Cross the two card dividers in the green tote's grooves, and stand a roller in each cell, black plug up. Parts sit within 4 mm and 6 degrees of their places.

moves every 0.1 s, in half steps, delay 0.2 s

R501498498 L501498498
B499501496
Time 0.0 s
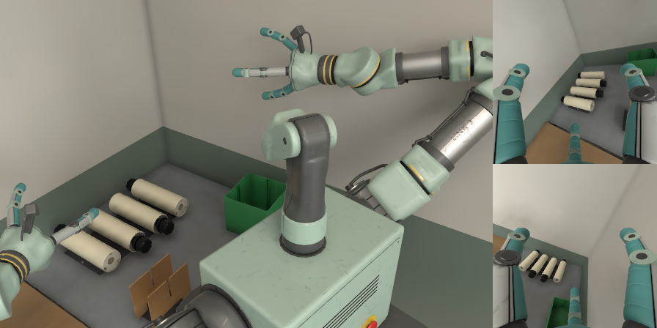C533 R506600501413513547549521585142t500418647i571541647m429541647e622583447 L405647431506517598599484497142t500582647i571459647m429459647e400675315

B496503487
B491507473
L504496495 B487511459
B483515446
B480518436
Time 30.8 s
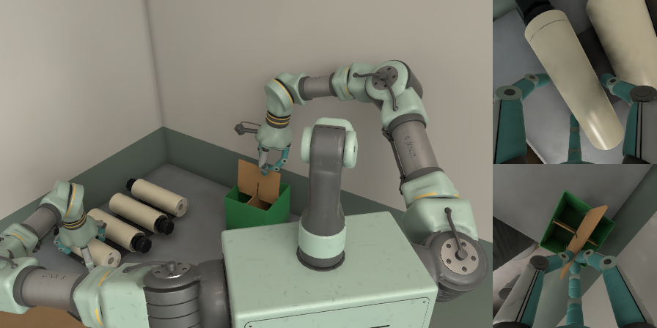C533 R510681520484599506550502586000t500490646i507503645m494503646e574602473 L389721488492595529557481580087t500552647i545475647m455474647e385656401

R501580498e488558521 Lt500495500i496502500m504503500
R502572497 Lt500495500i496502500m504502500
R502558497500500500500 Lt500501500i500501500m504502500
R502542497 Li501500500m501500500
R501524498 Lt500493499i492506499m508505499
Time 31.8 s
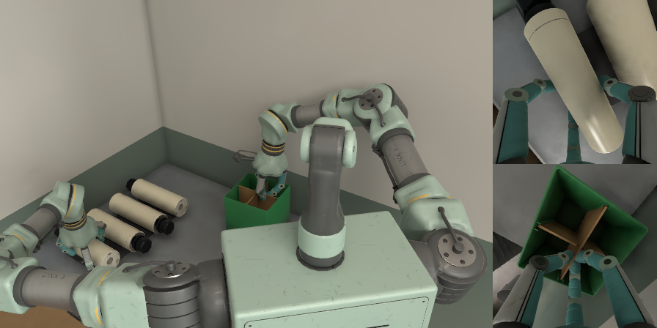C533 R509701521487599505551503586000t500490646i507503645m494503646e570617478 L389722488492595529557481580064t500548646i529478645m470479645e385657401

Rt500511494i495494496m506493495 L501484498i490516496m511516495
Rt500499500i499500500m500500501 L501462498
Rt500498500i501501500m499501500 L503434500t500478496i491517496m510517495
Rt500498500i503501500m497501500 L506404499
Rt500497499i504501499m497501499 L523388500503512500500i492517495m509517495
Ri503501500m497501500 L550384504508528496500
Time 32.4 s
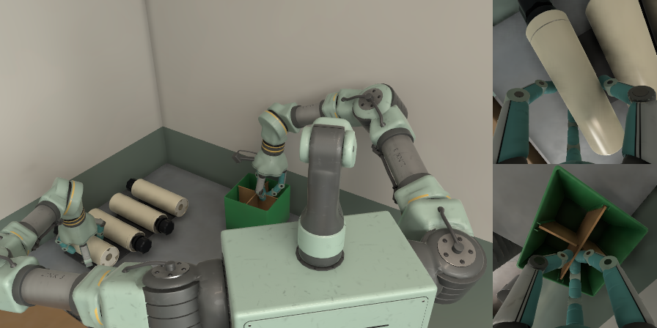C533 R509702521487599505551503586003t500488647i507504645m493504647e570617478 L389718488492596529557481580063t500548646i529479645m472480645e385655401

R504488498 L582396508515550494500i493517496m508517496
R504472498i502501501 L611414513522568492500
R502444494499504502500 L630432515529580492500i494517496m507517496e498490496
R498414486496512505500i502501501m497501500 L640444518538584494500
R491388470493530512500t500492500i509505501m490506500 L643450518544584496500
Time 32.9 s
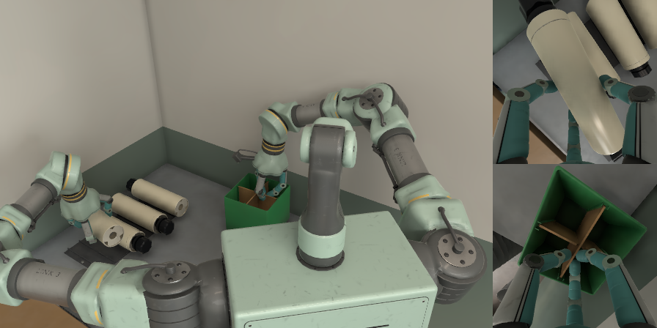C533 R509700521487599505551503586009t500485646i510506645m490506646e570616478 L400698490501594535572475565063t500549647i529480645m472481645e384649400

R481372450487554520500t500483500i516510501m483510500 L642454517548582500500t500476495i495518496m506517496
R471358439481570528500t500476501i522513501m478513501 L640456515553580503500
R467346441475574532500t500479501i520512501m480512501 L637460516559578505500i496518496m505517496
R464340452474568533500i514508500m486508500e527434465 L635462516561574507500
R466342466475558532500t500494500 L632464516565572508500
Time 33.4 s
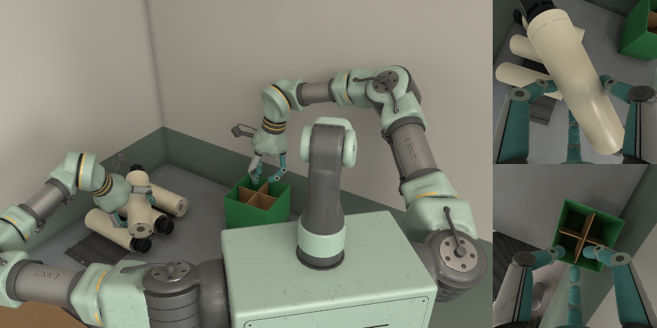C533 R506680515479598503568512572041t500470646i524514646m476514646e575604474 L427689494528581551593463508063t500549647i529480645m471481645e384650399

R468358475478544526500 L629466517567568509500
R475380486481532521500 L626466517570566511500
R482412491488520516500 L620468515568560510500
R491446495 L610470515565554510500e519534538
L595474511557544509500e520530539
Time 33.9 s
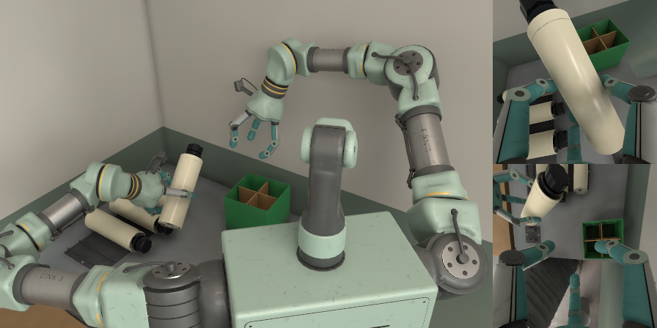C533 R499651509461592500585536538071t500457647i537522646m462522646e580593468 L454682498552558562584479450063t500549647i530481645m471481645e386656402

R502490497499502502500 L578478510548534507500e519524535
R502496497 L556486506535522504500
L534490501522514502500
L516492499510506500500
hold
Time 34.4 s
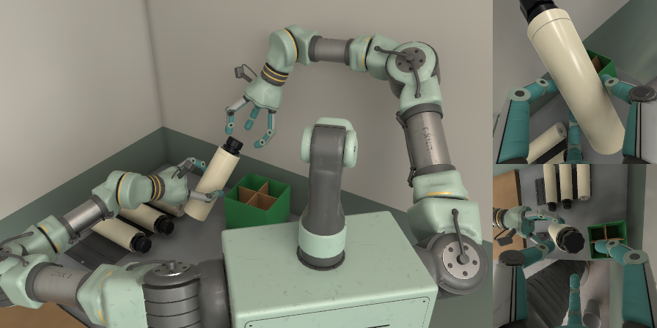C533 R497645508457590499585541532071t500457647i538522646m462522646e580591467 L472677501568538562565508424063t500550647i529481645m471482645e389661409

L502496497
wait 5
L505496496
hold
hold
hold
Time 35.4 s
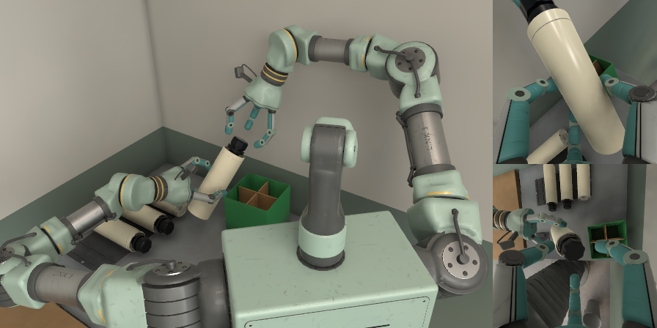C533 R497645508457590499585541532071t500457647i538522646m462522646e580591467 L474676501570536562563511423063t500550647i529481645m471482645e389662409

hold
R495514496498500503500
R488530496497500508500
R479546491495500509500
R473552486
R469552481
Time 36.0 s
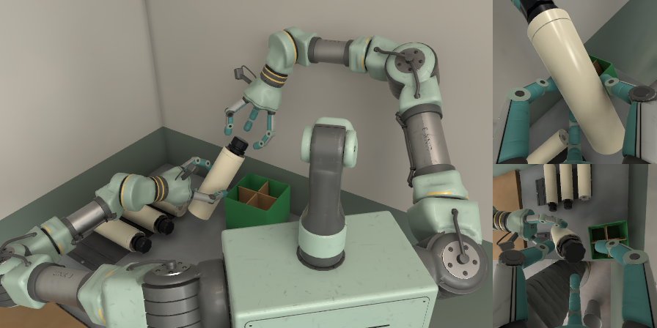C533 R496646508456590498585542532071t500457647i538522646m462522646e580592467 L474676501570536562563511423063t500550647i529481645m471482645e389662409

R467550477t500505499i497498500m503498500
R470544477i496498500m504498500 Li497517497
R475538480t500505500i496498500m504498500
R484526485t500504500i496498500m504498500
Rt500504500i496498500m504498500
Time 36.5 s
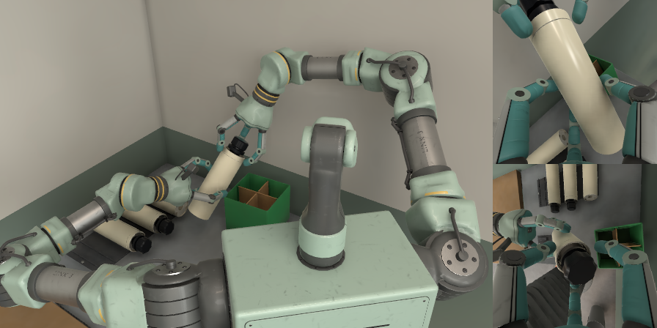C533 R490657505454589497584545531066t500460646i536521646m464521646e578597470 L474676501570536562563511423063t500550647i529481645m471482645e389662409

Rt500505500i496498500m504498500
Rt500500501i500499500m500499500
Rt500506499i491495498m508495498
Rt500513496i483490494m517490494
Rt500518493i477487491m523487491
L501496498
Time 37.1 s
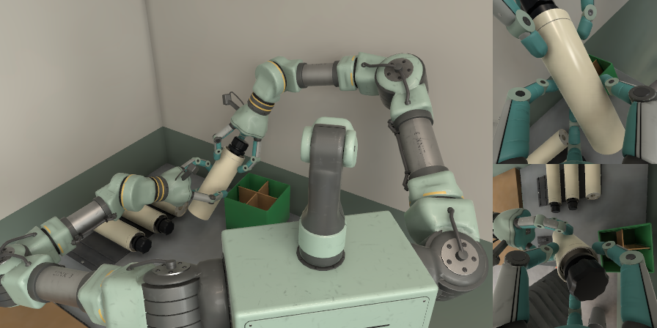C533 R488660504454589497584545531057t500464647i532519647m468519646e577598471 L474677501570536562563511423063t500550647i529481646m471482645e389662409

Rt500517494m521487492
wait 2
L502496497t500487499i497506499m504506499
Lt500499500i499500500m500500501
L504496495t500501500i501499500m499499500
Lt500503500i503499500m497500500
Lt500503500i504499500m496499499
Lt500507500i513495500m488495500
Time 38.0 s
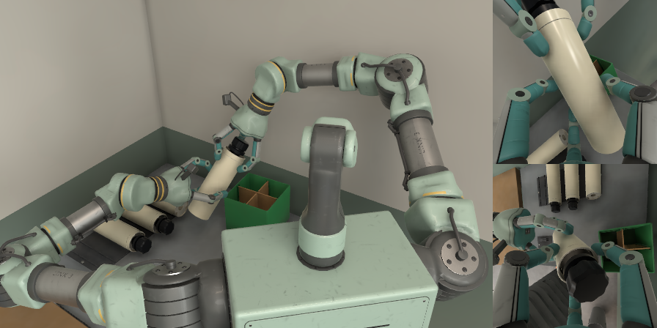C533 R488660504454589497584545531055t500466646i531518646m469518646e577598471 L474676501570536562563511423066t500552647i530480646m471480646e389662409

L502498497t500512500i518491501m479490500
L501496496t500508500m479490500
L496492489t500501500i509495500m489495500
L486484479t500495500m498499500
L470470464t500494500
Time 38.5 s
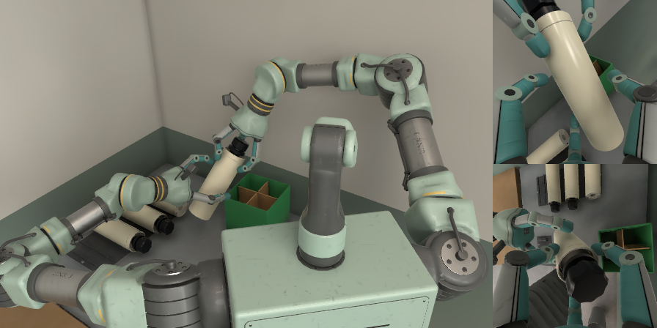C533 R488661504454589497584544531055t500466646i531518646m469518646e576598471 L474676500570536562563511423102t500563647i547472647m450471646e389662409

L450462453497498500500i501500500
L430468460481488498500
L417486476462476496500
R506492502501500498500 L413510501442462493500
R513490510505496496500 L414528522433452491500
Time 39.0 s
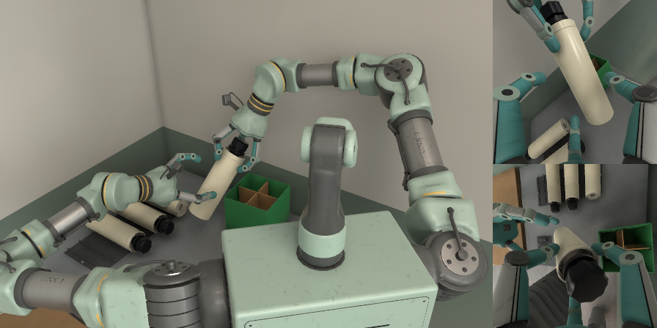C533 R488660504454589497584544531055t500466646i531518646m469518646e576598471 L465672494568538563565507425099t500557647i549471647m450471646e385658401

R529480525516490489500 L416540533429442490500
R545470540526480482500 L415546538433434491500
R567458557539468472500e489464479 L410548534437428494500
R587450570547458466500e490460474 L408548530441426495500
R605450577550448458500 L404550526445422495500
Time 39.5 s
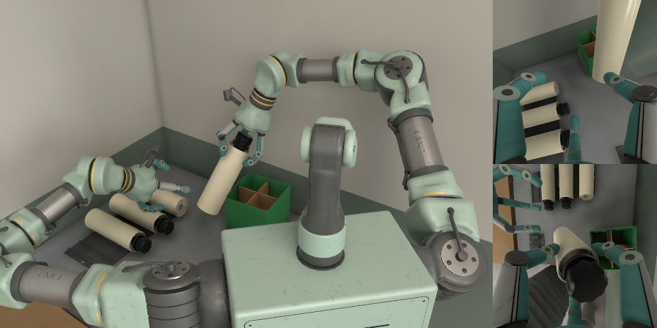C533 R492658508460591502584536540055t500466646i531518646m469518646e576596470 L447679499549562561586475456099t500557647i550471647m450471646e385652401

R613456576549444457500 L402552522451420498500
R606480565542446459500 L400554521454418500500
R589502552531454466500 L397554519458416502500
R559518531520470478500 L394554519459414504500
R533520516 L392556515464414505500
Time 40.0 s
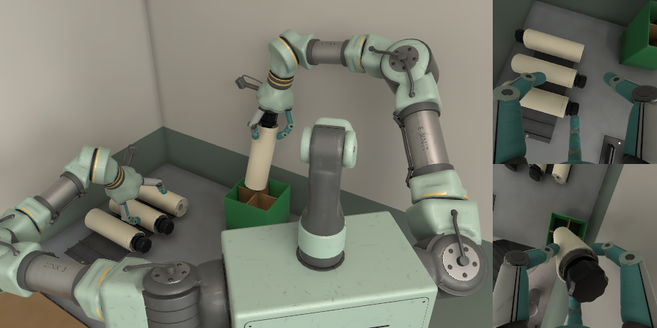C533 R512651523481596522569497573055t500466646i531518646m469518646e577589465 L427691504521582553593467516099t500557647i550471647m450471646e387651408

L398552514469418507500
R504506498 L407548509474426508500
R502498497501500498500 L424538507481440508500
L441530505485452509500
L463516502492470507500
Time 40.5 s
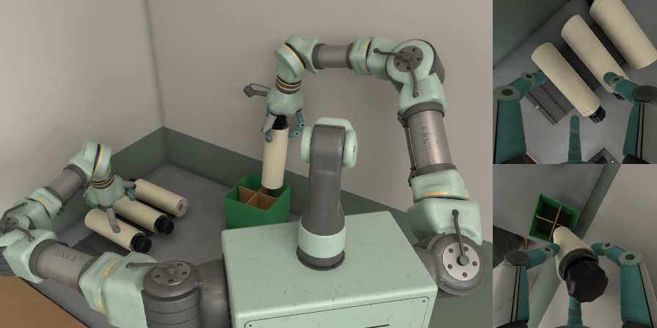C533 R517655527485595526561488579055t500466646i531518646m469518646e580589465 L405702507493593536569479569099t500557647i550471647m450471646e391650417

R502496497i480487492m522488492 L482508501
hold
hold
hold
R501504496 L503514500
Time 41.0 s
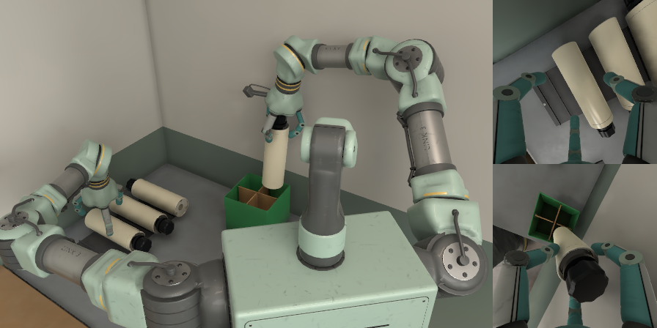C533 R517655527486595527561487579055t500466646i531518646m469518646e580589465 L399706508484594529557484581099t500557647i550471647m450471646e393650421

R501512496497500500500 L500534503
R502518494 L499552504
R504518495 L497558508
R507514498 L498558506
R510512497 L499554507t500497500i497502500m504502500
R511510499 L499542504i496503500m504503500
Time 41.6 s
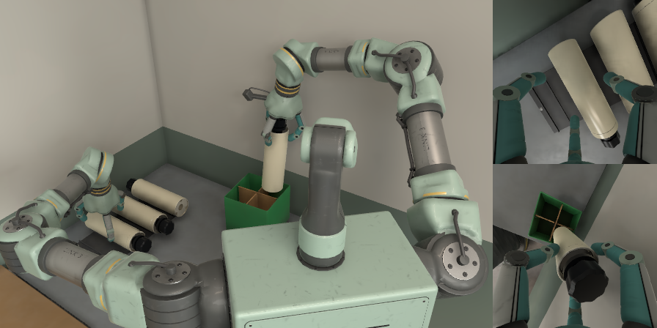C533 R517657527486596525561488579055t500466646i531518646m469518646e580591466 L398713508484594529557485581099t500557647i550471647m450471646e394654422

R510512497 L500528503t500497500m504503500
R498522496502498494500 L500514500t500498500i496502500m504503500
R488534493503500490500 Lt500498500i496502500m505503500
R482552491503500487500e460528519 Lt500498500i496502500
R483566492503500490500e469540524 Lt500497500i496502500m505502500
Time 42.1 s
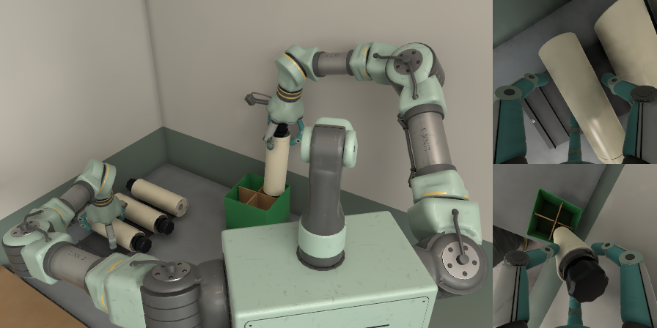C533 R518661527486596525560488579055t500466646i531518646m469518646e581592467 L398721510484594529557485581090t500554647i546474647m454474646e395658423

R489578494 Lt500496500i496502500m504502500
R496584495 Lt500495500i496502500m504502500
R501580496 Lt500495500i496503500m504503500
R502572497 Lt500500499i496503500m504503500
R502558497 Lt500501500i500501500m504503500
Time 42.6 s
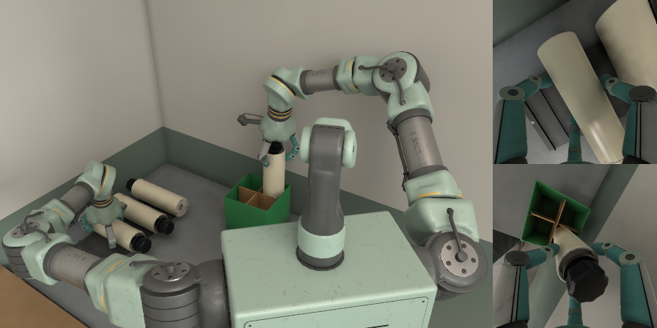C533 R515674526493596527559483579055t500466646i531518646m469518646e576598471 L398722510484594529557484581079t500550647i540476647m460477646e395658423

R502542497 Lt500493499i493505499m507504499
R502524497 Lt500484498i485509496m514508496
Lt500478496i477513493m520512494
R502500497 Li481513494
Lt500476495i485515495m516515494
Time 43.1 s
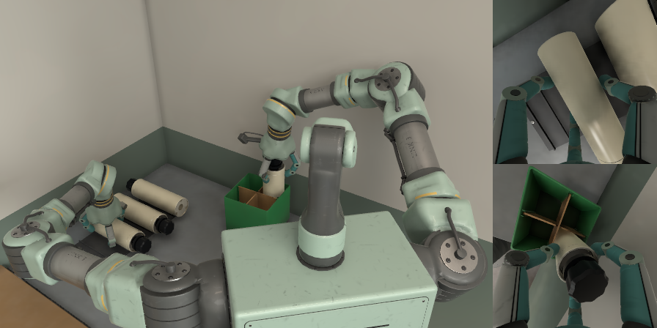C533 R515686526493596527559483579055t500466646i531518646m469518646e575604474 L398722510484594529557485581071t500548646i536478646m466479646e395658423

Rm521487492 Li490515496m513516494
Lt500478496i491516496m512516495
hold
Li491517496m511517495
L503492500
L503490500i492517495m509518494
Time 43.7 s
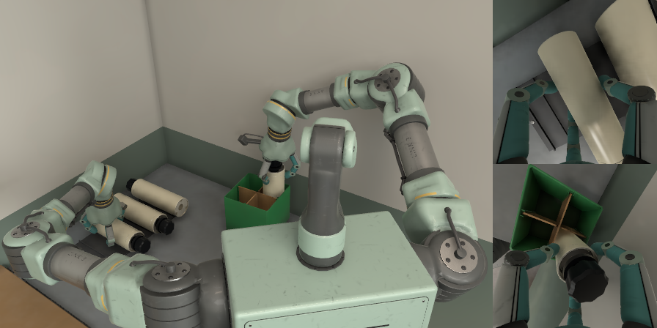C533 R515687526493596527559483579055t500465646i531518646m469518646e575604474 L398722510484594529557485581062t500548647i529480645m472480646e395658423

hold
Li493517496m508518495
hold
hold
R502498497t500508498i489494497m511493497 L502478497t500476495i495517496m507517495
Rt500501500i499500500m501500500 L502456497
